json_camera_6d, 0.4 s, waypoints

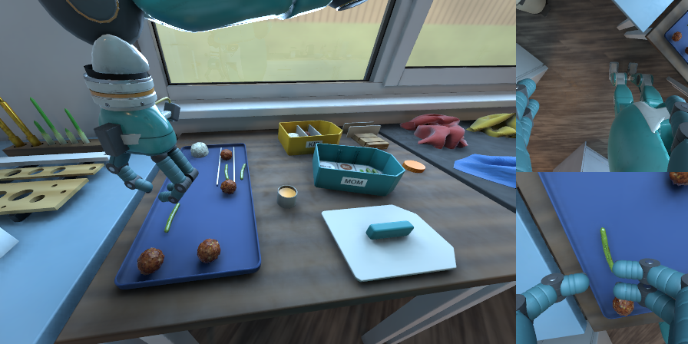R -165 36 288, -10 79 60, 98 19 -8, 21, tips 0 -20 129, 12 17 130, -12 18 130. L -303 -54 -194, 0 81 58, 70 -42 58, 126, tips 0 75 145, 12 -74 147, -12 -74 147. Base. Head -46 36. Camera 267, 0 -81 -58
{"right": {"position": [-0.165, 0.036, 0.288], "rotation": [0.173, -0.580, 0.796, 0.980, 0.185, -0.078], "gripper": 0.021, "thumb": [0.000, -0.020, 0.129], "index": [0.012, 0.017, 0.130], "middle": [-0.012, 0.018, 0.130]}, "left": {"position": [-0.303, -0.054, -0.194], "rotation": [-0.717, -0.408, 0.566, 0.698, -0.416, 0.583], "gripper": 0.126, "thumb": [0.000, 0.075, 0.145], "index": [0.012, -0.074, 0.147], "middle": [-0.012, -0.074, 0.147]}, "base": [0.000, 0.000, 0.000], "head": [-0.799, 0.622]}

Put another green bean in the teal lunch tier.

{"right": {"position": [-0.164, 0.047, 0.300], "rotation": [0.098, -0.585, 0.805, 0.989, 0.149, -0.012], "gripper": 0.017, "thumb": [0.000, -0.017, 0.127], "index": [0.012, 0.016, 0.129], "middle": [-0.012, 0.017, 0.129]}, "left": {"position": [-0.303, -0.054, -0.194], "rotation": [-0.717, -0.408, 0.566, 0.697, -0.416, 0.583], "gripper": 0.126, "thumb": [0.000, 0.075, 0.145], "index": [0.012, -0.074, 0.147], "middle": [-0.012, -0.074, 0.147]}, "base": [0.000, 0.000, 0.000], "head": [-0.799, 0.622]}
